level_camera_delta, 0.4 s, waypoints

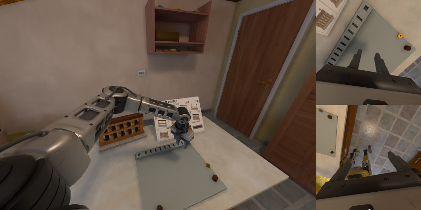R 347 172 -13, 0 100 0, 78 0 -63, 110. L 132 445 439, 11 98 15, 69 3 -72, 38. Base. Head 39 25. Camera 583, 0 42 91, 100 0 0

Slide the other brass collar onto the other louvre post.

R500500500 L649560467511491485500 B500500500
